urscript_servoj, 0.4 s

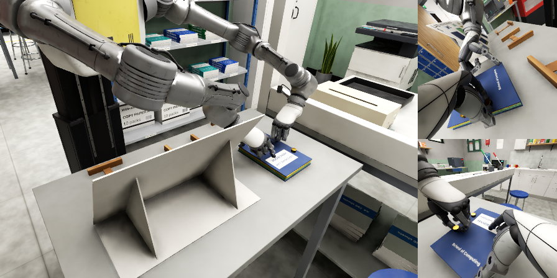R joints 78 12 -95 83 -152 49 -50, 566 208 38, -1 53 -85, 100 -3 -3, 71, tips 9 -9 133, 17 108 135, 7 47 81, -11 43 72. L joints 39 57 -48 87 105 -66 -72, 595 310 27, 0 -3 -100, 5 100 -3, 3, tips 18 -37 121, 19 -66 124, 7 -47 75, -11 -44 67. Torso joints 827. Base. Camera 832 -529 565, -46 70 -55, 82 57 4
servoj([1.3560, 0.2145, -1.6519, 1.4470, -2.6546, 0.8605, -0.8778]) # right
rq_move(81) # right
set_thumb([0.009, -0.009, 0.133]) # right
set_index([0.017, 0.108, 0.135]) # right
set_middle([0.007, 0.047, 0.081]) # right
set_ring([-0.011, 0.043, 0.072]) # right
servoj([0.6884, 0.9933, -0.8309, 1.5170, 1.8241, -1.1555, -1.2496]) # left
rq_move(248) # left
set_thumb([0.018, -0.037, 0.121]) # left
set_index([0.019, -0.066, 0.124]) # left
set_middle([0.007, -0.047, 0.075]) # left
set_ring([-0.011, -0.044, 0.067]) # left
set_torso([0.827])
set_base([0.000, 0.000, 0.0000])

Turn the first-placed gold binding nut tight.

servoj([1.3418, 0.2034, -1.6614, 1.4309, -2.6645, 0.8514, -0.8793]) # right
rq_move(118) # right
set_thumb([0.009, -0.006, 0.134]) # right
set_index([0.014, 0.097, 0.137]) # right
set_middle([0.006, 0.047, 0.081]) # right
set_ring([-0.010, 0.043, 0.071]) # right
servoj([0.8597, 0.8283, -0.9058, 1.2491, 1.8420, -1.6225, -1.8418]) # left
rq_move(253) # left
set_thumb([0.018, -0.036, 0.121]) # left
set_index([0.020, -0.066, 0.123]) # left
set_middle([0.007, -0.047, 0.076]) # left
set_base([0.000, 0.000, 0.0006])
